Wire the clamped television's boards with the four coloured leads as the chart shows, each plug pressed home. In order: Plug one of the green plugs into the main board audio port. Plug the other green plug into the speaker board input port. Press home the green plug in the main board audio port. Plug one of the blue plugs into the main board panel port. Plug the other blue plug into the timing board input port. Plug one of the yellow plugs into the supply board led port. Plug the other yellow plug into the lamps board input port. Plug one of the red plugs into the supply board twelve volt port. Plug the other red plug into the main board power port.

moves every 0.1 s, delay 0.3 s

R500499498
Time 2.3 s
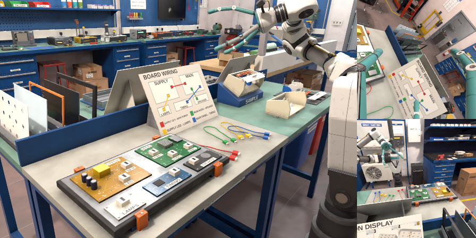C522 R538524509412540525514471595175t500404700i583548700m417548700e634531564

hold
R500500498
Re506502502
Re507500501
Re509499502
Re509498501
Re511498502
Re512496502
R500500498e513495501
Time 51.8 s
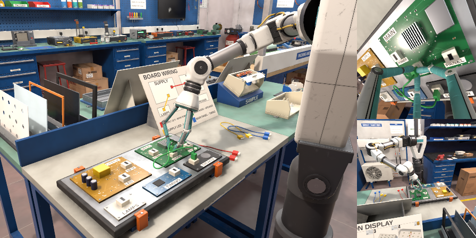C522 R500614465473591469594519473009t500487697i505503696m489509699e596514516

R498507497
hold
Rt499527489i478492491m530466479
R498505496
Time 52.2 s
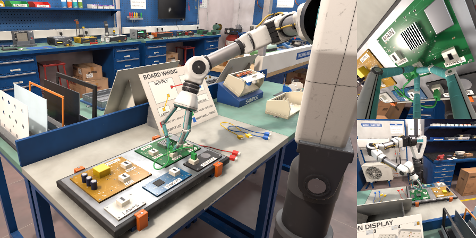C522 R500614465475592469595517472008t500487697i504503695m489508699e595514516

Rt499526489i479492492
hold
Rt499526489i480493492
R498503495501499498500t500513496i490496497m517484492
R497499495505499494500t500500501i499500500m500500501
R496496493509499490500t500499500i501500500m499500500
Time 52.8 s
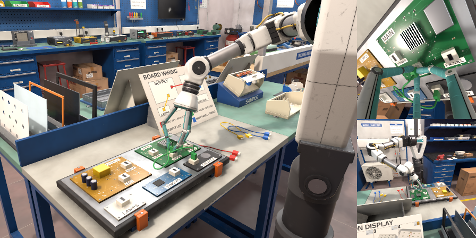C522 R500615465474592469595517472008t500487697i504503695m488508699e595514516

R496494492512499487500t500499500i501501500m499500500
R496492493513499488500m499499499
R497491495511500491500t500500499
R499488496510500493500t500501499
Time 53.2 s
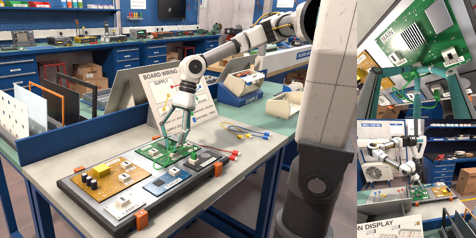C522 R499614465483595476596511474014t500484698i507504696m487510699e588513516

R500483496510500493500
R503475499512502492500i496498498
R508468502513505490500e479481498
R517463509513509489500t500500501i504502501m499501501e488477499
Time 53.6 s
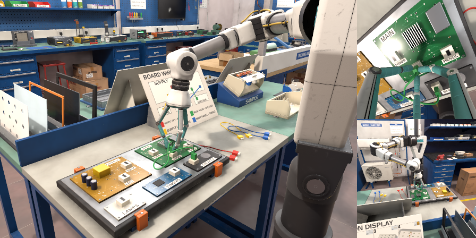C522 R499612465491599486597505475016t500484697i508506697m486509699e580512515

R527461516512513488500t500498501i508504503m498501500e501479501
R537465523510516488500t500498502i509504504e517482504
R544473529509518489500t500498501m499500500
R550483534507519488500t500498501i503502502
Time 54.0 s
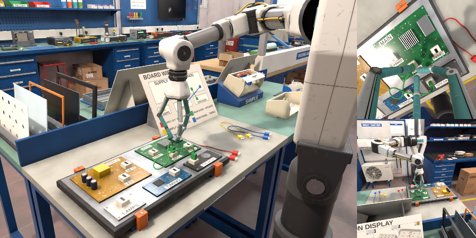C522 R503602467501600500595499470015t500484698i508505696m485509699e573507515

R553491536506520488500
R555496538506520487500i502501500
R556499539506520487500
R556500539505520487500
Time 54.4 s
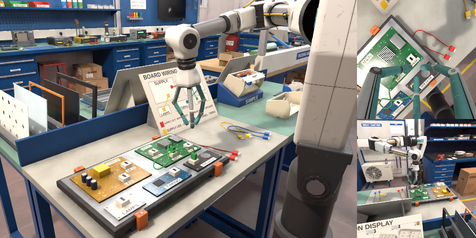C522 R518594478514599508587492451024t500481699i515509700m484510699e580502516

R556500539504520487500
R556500539503520487500
R557500540503519487500e539501496
R557500540502519487500
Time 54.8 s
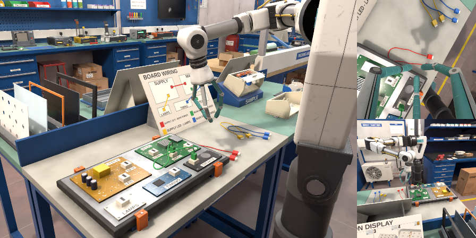C522 R537594492529595509571484432025t500481700i517510699m484510699e594503517

R556501541502519487500
R555504540501520486500
R554509540500520486500
R552517538499520486500
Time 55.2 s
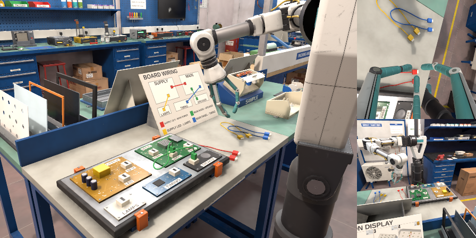C522 R556594505544590503552477417025t500481700i517510699m484510699e607503515

R549527536498519487500
R546536533498519487500
R543542531498518488500
R539544527498517490500
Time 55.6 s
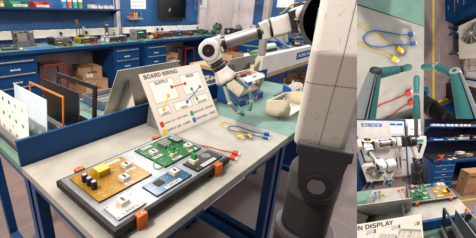C522 R576598519558581489524470408025t500481700i517510699m484510699e616505514

R535544520498514492500e478513504
R530540512499510494500
R523535504
R515526499
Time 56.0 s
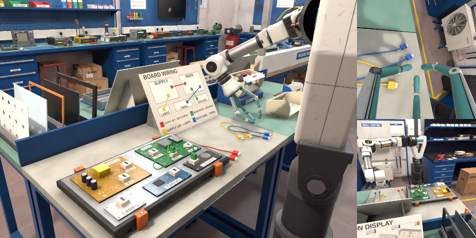C522 R588610527564573475504465406025t500481700i517510699m484510699e612508514

R510518497
R506511496
hold
hold
